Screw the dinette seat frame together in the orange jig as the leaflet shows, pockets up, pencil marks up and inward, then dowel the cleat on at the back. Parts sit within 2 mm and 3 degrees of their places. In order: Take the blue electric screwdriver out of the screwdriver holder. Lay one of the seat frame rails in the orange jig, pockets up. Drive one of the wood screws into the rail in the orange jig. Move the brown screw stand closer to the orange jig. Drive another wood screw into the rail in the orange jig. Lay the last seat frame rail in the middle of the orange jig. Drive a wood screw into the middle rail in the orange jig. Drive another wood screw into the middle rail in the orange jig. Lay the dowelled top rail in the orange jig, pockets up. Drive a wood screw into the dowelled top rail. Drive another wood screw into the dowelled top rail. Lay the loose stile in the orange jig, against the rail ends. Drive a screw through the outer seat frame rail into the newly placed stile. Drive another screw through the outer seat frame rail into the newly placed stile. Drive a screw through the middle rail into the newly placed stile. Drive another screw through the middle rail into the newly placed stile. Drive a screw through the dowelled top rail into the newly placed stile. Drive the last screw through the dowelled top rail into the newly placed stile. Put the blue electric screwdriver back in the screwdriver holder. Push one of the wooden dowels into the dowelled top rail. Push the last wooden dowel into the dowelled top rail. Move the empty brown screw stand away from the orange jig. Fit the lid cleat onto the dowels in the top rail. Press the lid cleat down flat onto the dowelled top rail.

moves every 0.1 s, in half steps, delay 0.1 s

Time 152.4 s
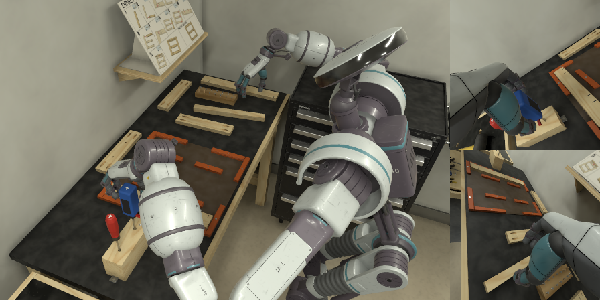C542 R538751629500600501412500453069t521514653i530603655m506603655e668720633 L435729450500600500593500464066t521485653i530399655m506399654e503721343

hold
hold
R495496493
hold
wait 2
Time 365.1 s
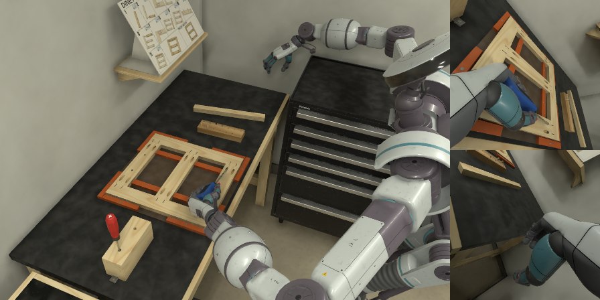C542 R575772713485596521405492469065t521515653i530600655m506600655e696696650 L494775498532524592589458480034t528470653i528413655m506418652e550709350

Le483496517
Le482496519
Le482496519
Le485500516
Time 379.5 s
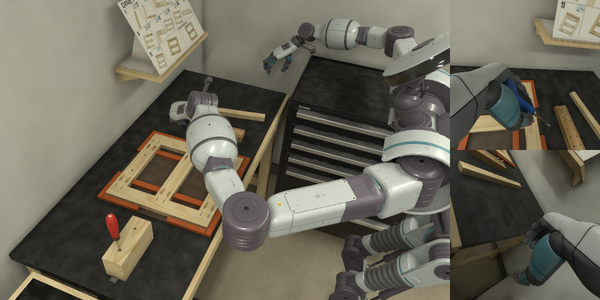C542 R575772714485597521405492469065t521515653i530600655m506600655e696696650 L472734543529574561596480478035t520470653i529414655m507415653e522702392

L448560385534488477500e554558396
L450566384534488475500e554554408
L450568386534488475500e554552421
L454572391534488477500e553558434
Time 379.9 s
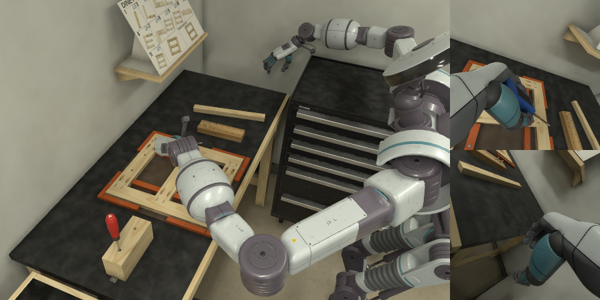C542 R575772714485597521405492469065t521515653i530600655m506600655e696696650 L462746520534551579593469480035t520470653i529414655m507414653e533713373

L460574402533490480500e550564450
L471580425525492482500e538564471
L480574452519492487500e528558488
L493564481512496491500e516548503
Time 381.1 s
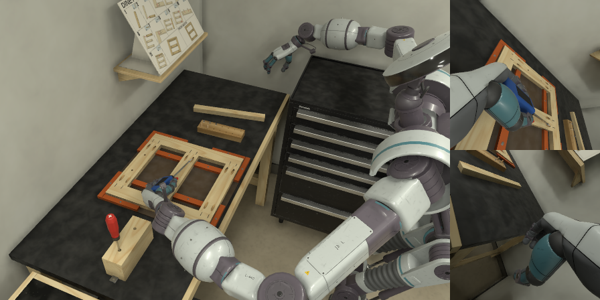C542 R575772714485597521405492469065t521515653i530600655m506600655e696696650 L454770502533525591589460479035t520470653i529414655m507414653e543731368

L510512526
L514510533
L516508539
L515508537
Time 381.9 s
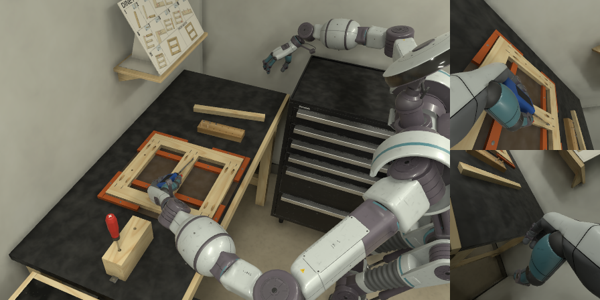C542 R575772713485596521405492469065t521515653i530600655m506600655e696696650 L457774510532525591589460479035t520470653i529414655m507415653e541733371

hold
L515508529e493496509
hold
L517510530
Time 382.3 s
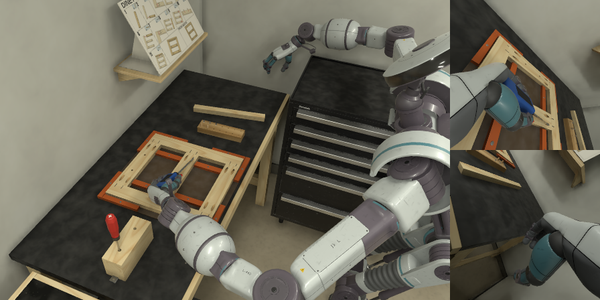C542 R575772713485596521405492469065t521515653i530600655m506600655e696696650 L457774510532525591589460479035t520470653i529414655m507415653e540732371

L517510530500500500500
hold
L517508530
L518508532
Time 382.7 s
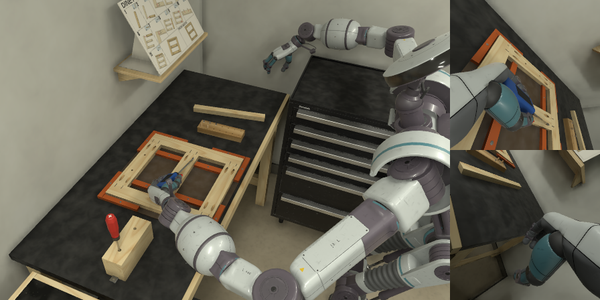C542 R575772713485597521405492469065t521515653i530600655m506600655e696696650 L457774510532524591589459480035t520470653i529414655m507415653e540732371

hold
L518510532
hold
hold
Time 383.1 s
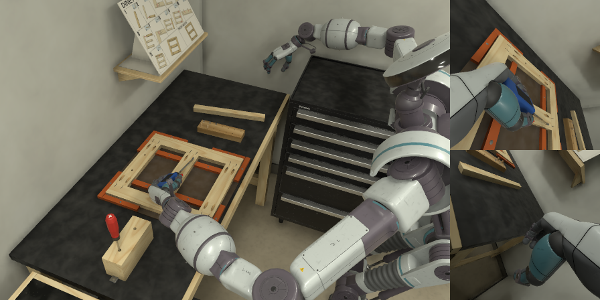C542 R575772713485596521405492469065t521515653i530600655m506600655e696696650 L458774511532524592589459480035t520470653i529414655m507415653e540732371

L518510532
hold
L518510532
L518510532
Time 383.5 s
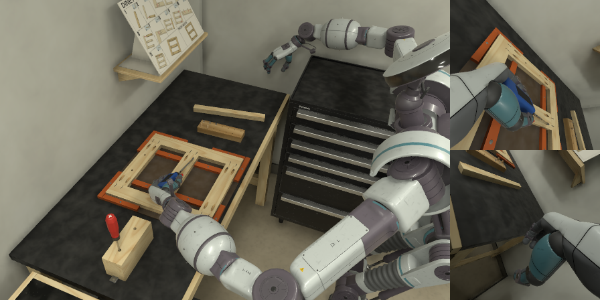C542 R575772713485596521405492469065t521515653i530600655m506600655e696696650 L458774511532524592589459480035t521470653i529414655m507415653e540732371

L518510532
L518510532
L518510532
L518510532
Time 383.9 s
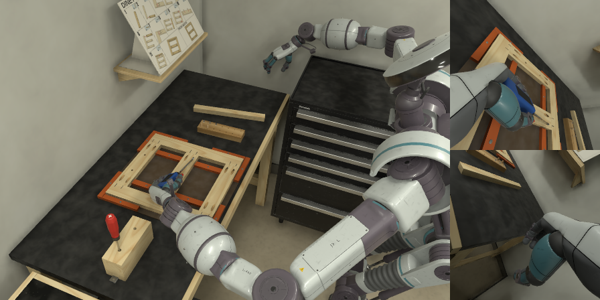C542 R575772713485596521405492469065t521515653i530600655m506600655e696696650 L458775511532524592589459480035t521470653i529414655m507415653e540733371

L519510534
hold
L519510534
L519510536
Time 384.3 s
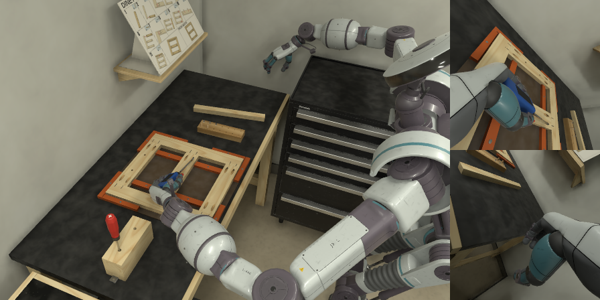C542 R575772713485596521405492469065t521515653i530600655m506600655e696696650 L458775511532524592589459480035t521470653i529414655m507415653e540733372

L519510536
L519510536
L520510537
L520510537
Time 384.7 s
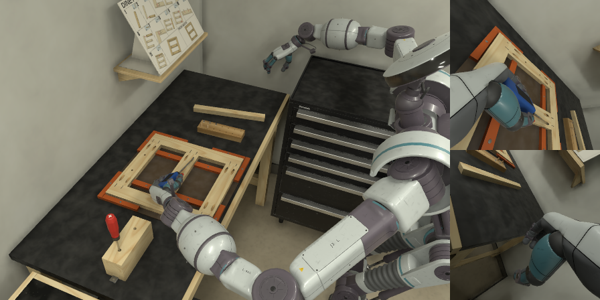C542 R575772713485596521405492469065t521515653i530600655m506600655e696696650 L458775512532524592589459480035t522470653i529414655m507415653e540733372

L520510537
L520510537
L520510537
hold
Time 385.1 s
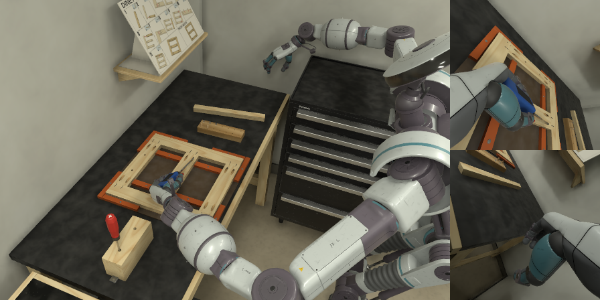C542 R575772713485596521405492469065t521515653i530600655m506600655e696696650 L458775512532524592589459480035t522470653i529414655m507415653e540733372

hold
hold
hold
hold
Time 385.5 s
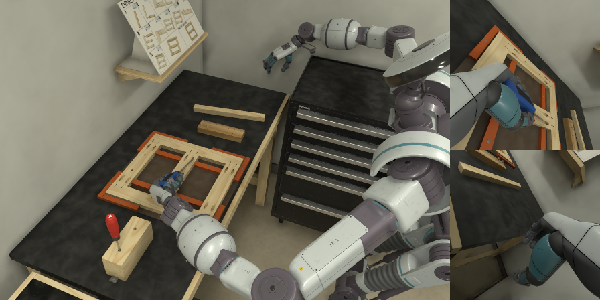C542 R575772713485596521405492469065t521515653i530600655m506600655e696696650 L459775512532524592589459480035t526470653i528413655m506417652e540733372

L519510536
hold
hold
L509502514
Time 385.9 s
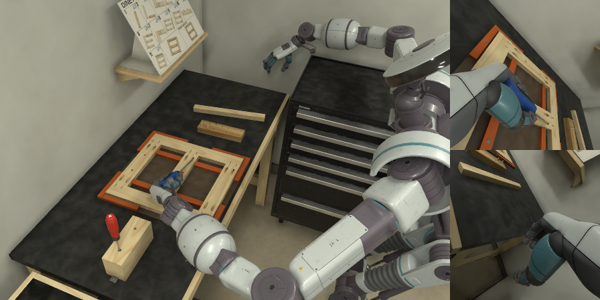C542 R575772713485596521405492469065t521515653i530600655m506600655e696696650 L459775512532524592589458480034t527470653i528413655m506418652e540732372

L499496492
L487484469
L480472452
L481452454499500503500e506472475
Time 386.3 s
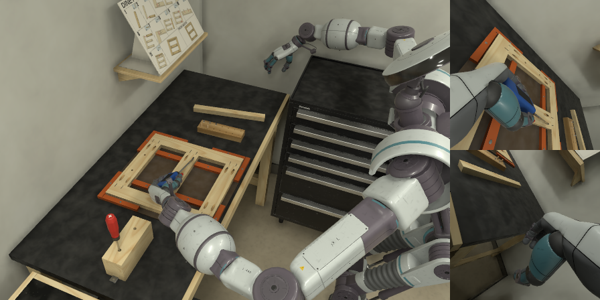C542 R576773715485597521405492469065t521515653i530600655m506600655e697696650 L457772508533525591589459479035t521470653i529414655m507415653e542732370

L489434474497502503500e495456481
L500416506492504507500e484444491
L511414536484506510500e474438505
L523414568476508517500e461430527
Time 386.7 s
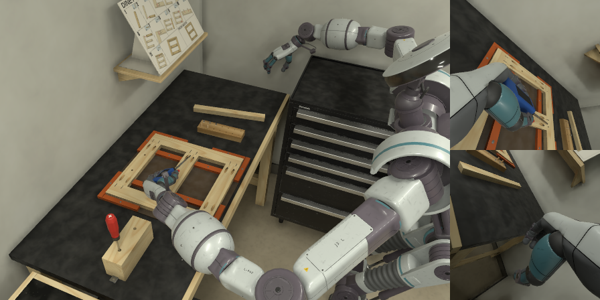C542 R575772714485597521405492469065t521515653i530600655m506600655e696696650 L456757507533531589590462480035t520470653i529414655m507415653e539722367

L531420591468510522500e451430547
L539426607464512524500e445436567
L541430615462512524500e441438585
L546434622463512526500e442436598
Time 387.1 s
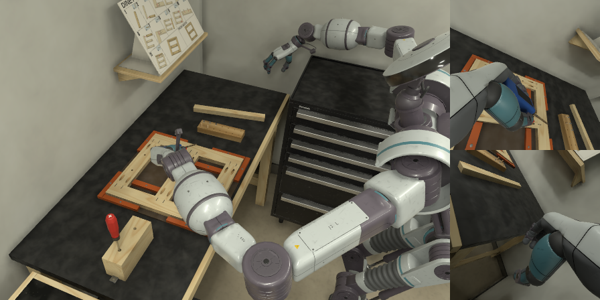C542 R575772714485597521405492469065t521515653i530600655m506600655e696696650 L463743527533556576594471480035t520470653i529414655m507415653e528709380

L549436625465512526500e445436611
L553440623465512526500e451438622
L556440624465512526500e457434633
L558448626464512524500e464430643
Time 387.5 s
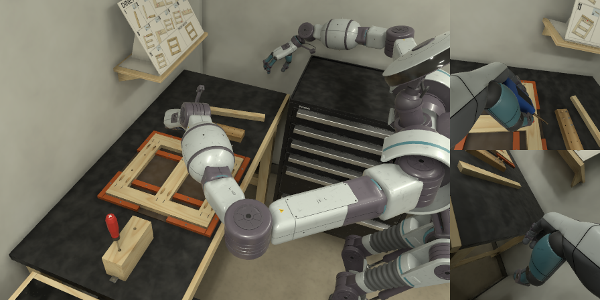C542 R575772714485597521405492469065t521515653i530600655m506600655e696696650 L473732552527578556596483478035t520470653i529414655m507415653e518696404

L559454628464512524500e475426654
L561456627465512526500e488424660
L563462628466512525500e500426666
L566468629466512523500e514432669
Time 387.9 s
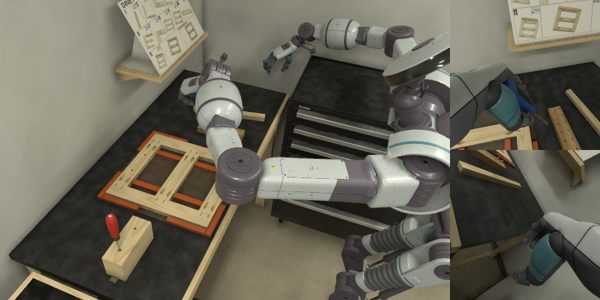C542 R575772714485597521405492469065t521515653i530600655m506600655e696696650 L484724578516593533596493473035t520470653i529414655m507415653e514680436

L567472627466512523500e528436673
L564474619468512522500e540442664
L558480607471510521500e547456647
L544488582478508516500e543470612
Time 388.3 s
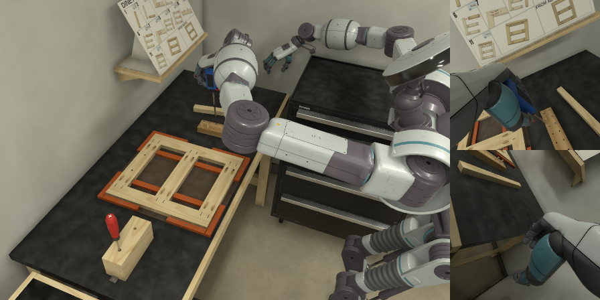C542 R576773714485597521405492469065t521515653i530600655m506600655e696696650 L496719602503600509594500466035t520470653i529414655m507415653e521669470

L532492552487506511500e532476571
L514498522493502505500
hold
hold
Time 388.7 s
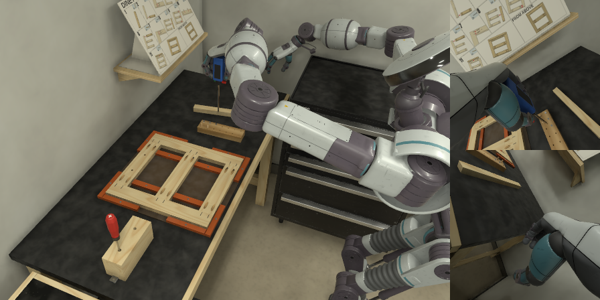C542 R575772714485597521405492469065t521515653i530600655m506600655e696696650 L500718608498600502593502463035t520470653i529414655m507415653e526666480

hold
hold
hold
L501498502
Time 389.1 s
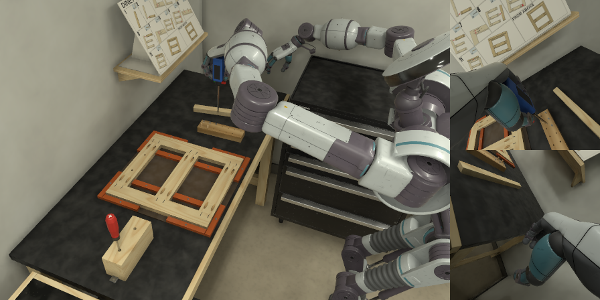C542 R575772714485597521405492469065t521515653i530600655m506600655e696696650 L500718608498600503593502463035t520470653i529414655m507415653e525666480

L501498502
hold
hold
L498512501
L496528501
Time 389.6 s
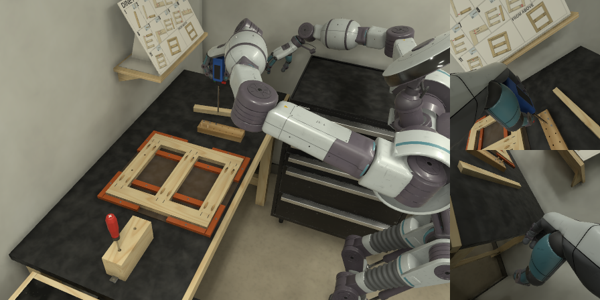C542 R575772714485597521405492469065t521515653i530600655m506600655e696696650 L500718609499600503593502463035t520470653i529414655m507415653e525667480

L492546503
L493554505501502502500
L494550502e496524499
L498540501e497514499
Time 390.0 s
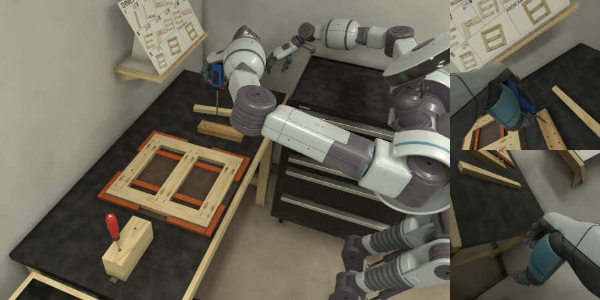C542 R575772714485597521405492469065t521515653i530600655m506600655e696696650 L499728610498600503593503463035t520470653i529414655m507415653e525673481

L502524499
L504518501
L503510501
L500508500
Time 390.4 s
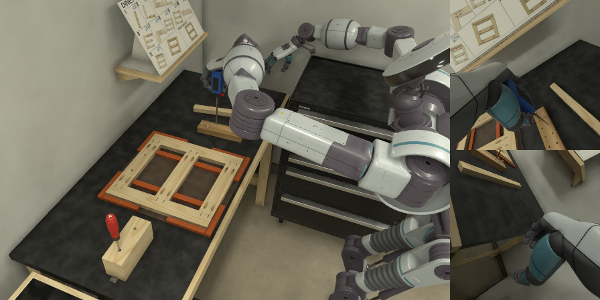C542 R575772714485597521405492469065t521515653i530600655m506600655e696696650 L499734610498600503593503462035t520470653i529414655m507415653e524675481

L497504499
L493502498
L492502496
L492504496
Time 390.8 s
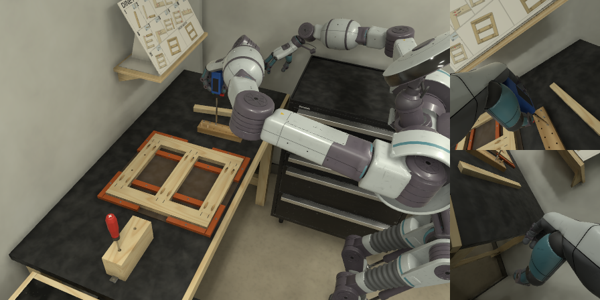C542 R576772714485597521405492469065t521515653i530600655m506600655e696696650 L498734609498600503593503463035t520470653i529414655m507415653e524675481

L499508496
L503510497
L506508500
L505508502
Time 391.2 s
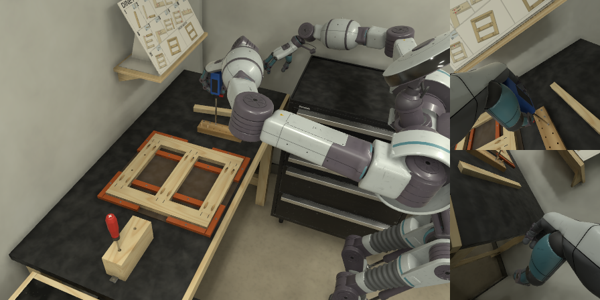C542 R575772714485597521405492469065t521515653i530600655m506600655e696696650 L498735609498600503593503463035t520470653i529414655m507415653e524675480

L504508505
hold
L499502503
L498494501
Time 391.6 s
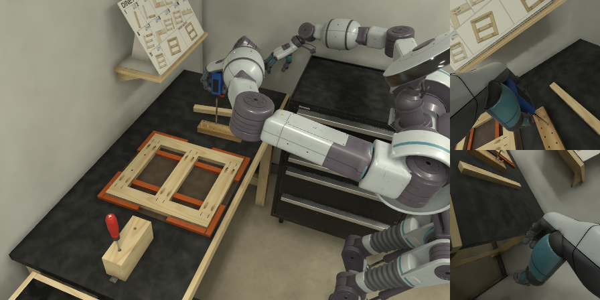C542 R576772714485597521405492469065t521515653i530600655m506600655e696696650 L499735609498600503593503463035t520470653i529414655m507415653e524675481

L498482501
L500470500
L502462499e504474499
L502458499
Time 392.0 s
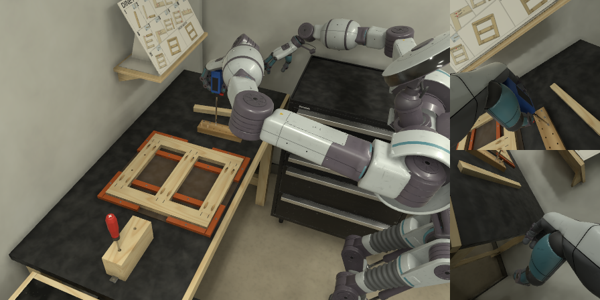C542 R575772714485597521405492469065t521515653i530600655m506600655e696696650 L499732610498600503593503462035t520470653i529414655m507415653e524673481

L500448500
L500448500
L500464500
hold
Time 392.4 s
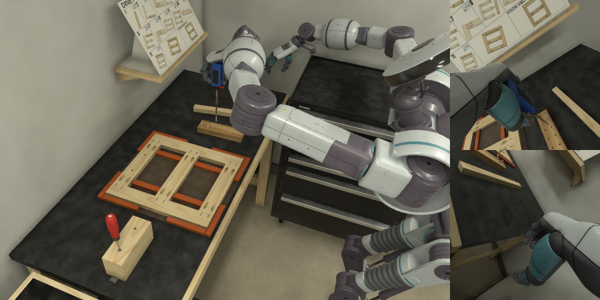C542 R575772714485597521405492469065t521515653i530600655m506600655e696696650 L499722610498600503593503463035t520470653i529414655m507415653e525669481

hold
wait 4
L499496498
hold
hold
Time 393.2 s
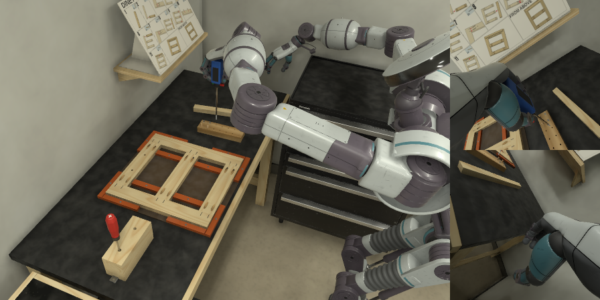C542 R575772714485597521405492469065t521515653i530600655m506600655e696696650 L499722609498600503593503463035t520470653i529414655m507415653e525669480

hold
L498484494502498499500
L492470484503498497500
L477468459510496492500e481490447
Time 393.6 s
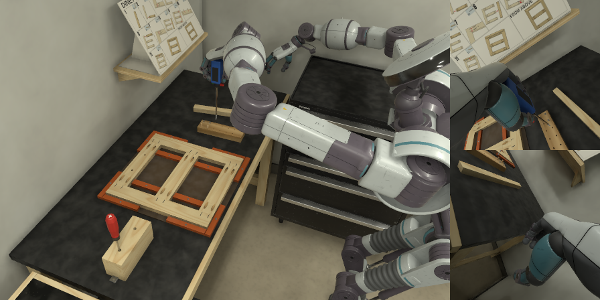C542 R575773714485597521405492469065t521515653i530600655m506600655e696696650 L498720609498600504593503463035t520470653i529414655m507415653e525668479

L464480434517494488500e468506416
L444500405524492483500e456530378
L434516388529490479500e455548352
L428528377530488478500e462560337
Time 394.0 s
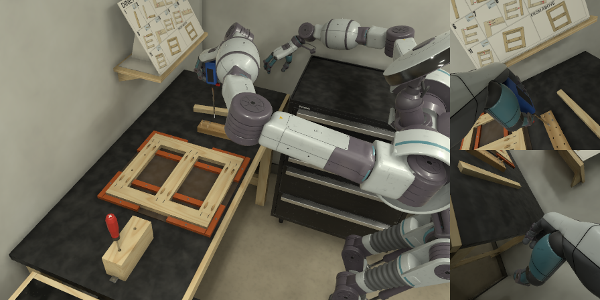C542 R575772714485597521405492469065t521515653i530600655m506600655e696696650 L489718592508598520595498469035t520470653i529414655m507415653e517672456

L432530376532490476500e474564341
L436534376532490476500e488566343
L437538378532488476500e500570347
L439544378532488478500e511572354
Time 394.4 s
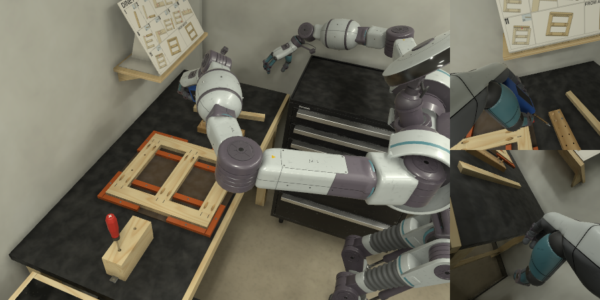C542 R575772714485597521405492469065t521515653i530600655m506600655e696696650 L477724570519590540596491474035t520470653i529414655m507415653e514686423

L439548379532490478500e521572363
L442550381532490476500e530566370
L444554380532490476500e536564381
L445558382534488477500e543564389
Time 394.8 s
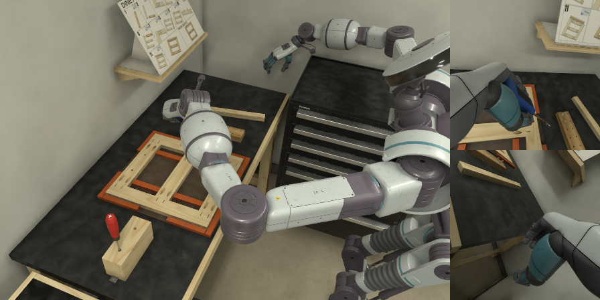C542 R575772714485597521405492469065t521515653i530600655m506600655e696696650 L465734546529574561596481479035t520470653i529414655m507415653e520700396

L447560383534488477500e547564400
L450564384534488477500e547560413
L451570388534488475500e549562423
L455572393534488477500e548566438
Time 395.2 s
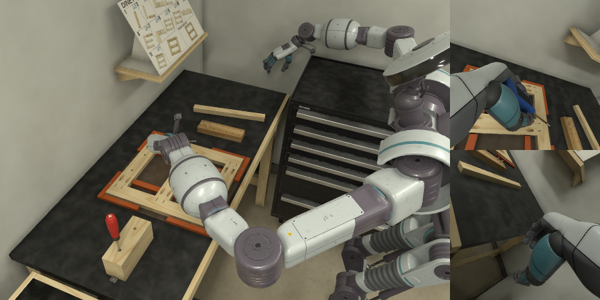C542 R575772714485597521405492469065t521515653i530600655m506600655e696696650 L455746523533552579593470480035t520470653i529414655m507414653e530713378

L460576402532488478500e546568451
L470578424525490482500
L482576451519494487500
L493564481512496491500
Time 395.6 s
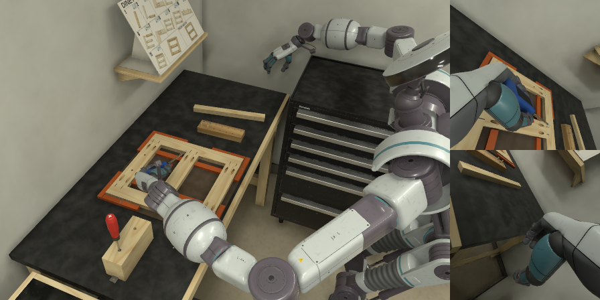C542 R575772714485597521405492469065t521515653i530600655m506600655e696696650 L448761504532530590590461480035t519470653i529414655m507414653e538727371

L500550500
L503524508
hold
hold
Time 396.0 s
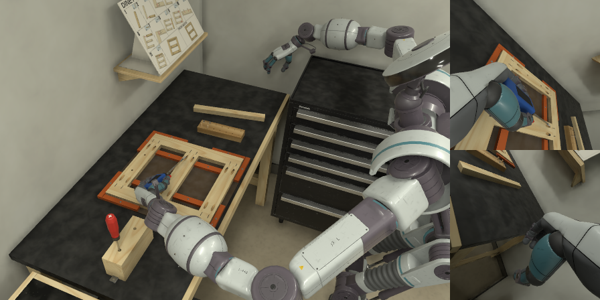C542 R575772714485597521405492469065t521515653i530600655m506600655e696696650 L447769504532525591589460480035t519470653i529414655m507414653e539732372

hold
L502508506
L505516513
L510518522
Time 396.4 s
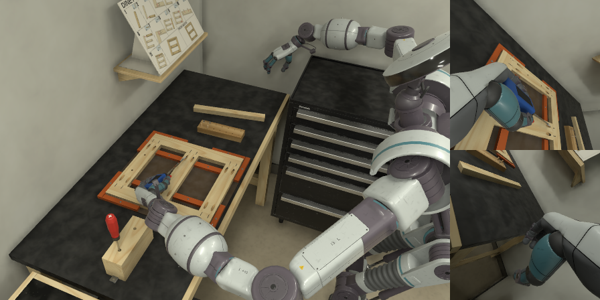C542 R575772714485597521405492469065t521515653i530600655m506600655e696696650 L448770504532525591589460480035t519470653i529414655m507414653e539733373

L512512528
L517510534
L515510537e489500517
L515508535e490496514
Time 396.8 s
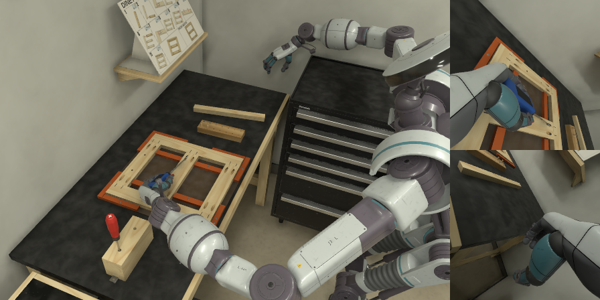C542 R575772714485597521405492469065t521515653i530600655m506600655e696696650 L450773511532525591589460480035t519470653i529414655m507414653e538734376

L512504528e491498512
L514506527e493500511
L514508527e493502511
L514506527e495502510
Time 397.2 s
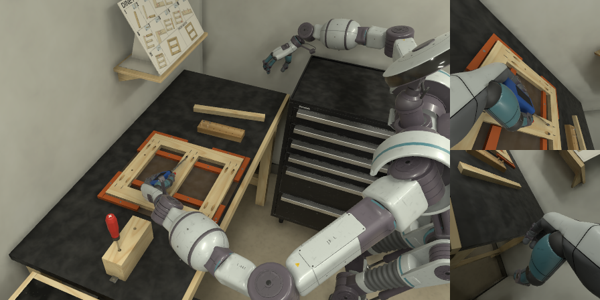C542 R575772713485596521405492469065t521515653i530600655m506600655e696696650 L451774512531525592589460480035t519470653i529414655m507415653e538733376

L514508527e495502510
L515508529e495502510
Le495502510
hold
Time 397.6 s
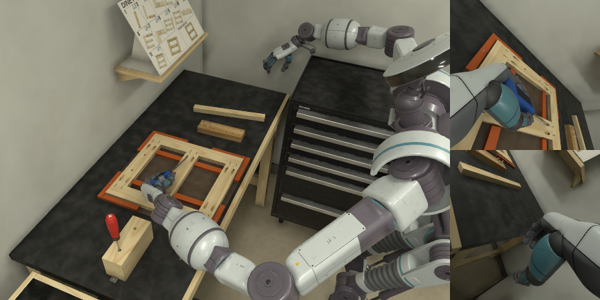C542 R575772713485597521405492469065t521515653i530600655m506600655e696696650 L451774513532525591589459480035t520470653i529414655m507415653e538733377

L515508531
L517510530
L517510530
L517510530
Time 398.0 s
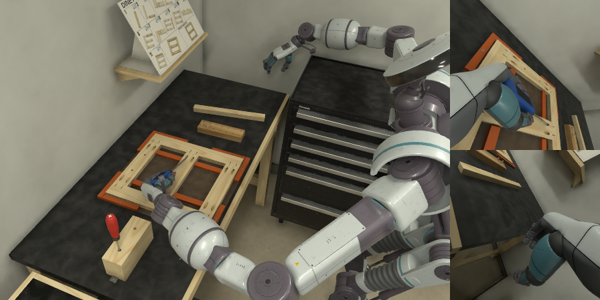C542 R575772713485597521405492469065t521515653i530600655m506600655e696696650 L451774513532525591589459480035t520470653i529414655m507415653e537733377

L518510532
hold
L518510532
hold
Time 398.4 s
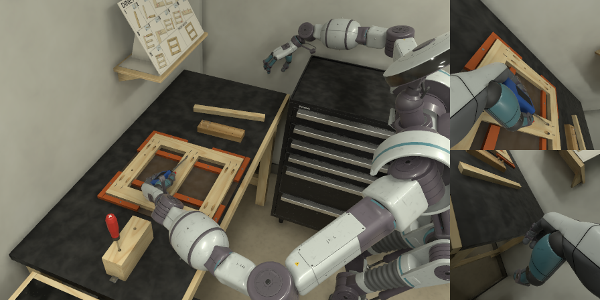C542 R575772713485597521405492469065t521515653i530600655m506600655e696696650 L451774513532525592589459480035t520470653i529414655m507415653e537733377

L518510532
hold
L520510531
hold
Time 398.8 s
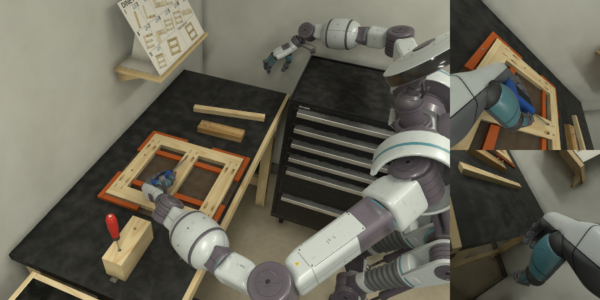C542 R575772713485597521405492469065t521515653i530600655m506600655e696696650 L451774513532525592589459480035t520470653i529414655m507415653e537733377

L518512532
L518510532
L518510532
L519510534
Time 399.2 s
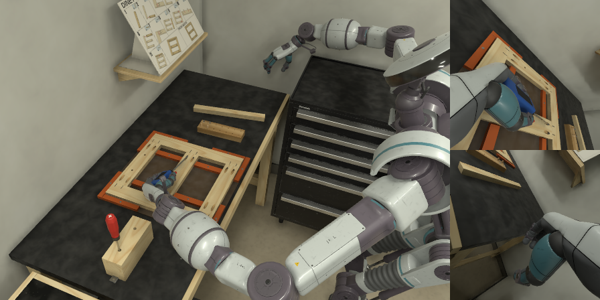C542 R575772713485596521405492469065t521515653i530600655m506600655e696696650 L452775514531525592589459481035t521470653i529414655m507415653e538734377

hold
L519510534
L519510536
hold
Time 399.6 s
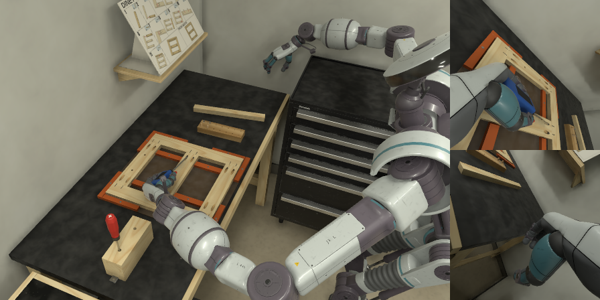C542 R575772713485596521405492469065t521515653i530600655m506600655e696696650 L452775514531525592589459481035t521470653i529414655m507415653e537734377

L521512535
L520512537
hold
L520510537
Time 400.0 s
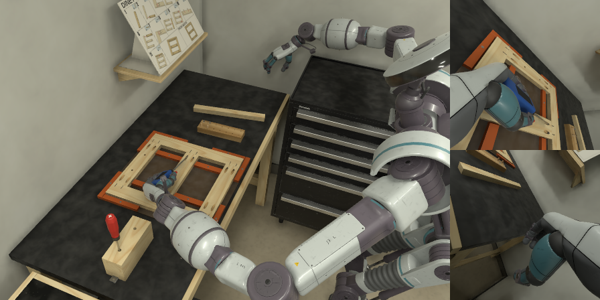C542 R575772713485596521405492469065t521515653i530600655m506600655e696696650 L452775514531525592589459481035t521470653i529414655m507415653e537734377

L522512539
hold
hold
hold
